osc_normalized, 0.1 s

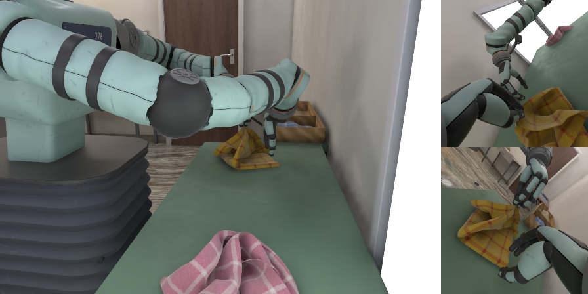R 488 119 57, -1 7 -100, -13 99 7, 31, tips 13 17 105, 18 61 105, 4 61 105. L 409 209 97, 24 -24 -94, -66 67 -34, 0, tips 14 -36 103, 18 -43 104, 4 -44 105. Base. Camera 489 -668 297, -15 95 -29, 99 15 -1

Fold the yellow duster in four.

[0.002, -0.003, -0.005, 0.000, 0.000, 0.000, 0.22, 0.000, 0.000, 0.000, 0.000, 0.000, 0.000, 0.000, 0.000, 0.000, 0.000, 0.000, 0.000, 0.000, 0.000, 0.000, 1.00, 0.000, 0.000, 0.000, 0.000, 0.000, 0.000, 0.000, 0.000, 0.000, 0.000, 0.000, 0.000]
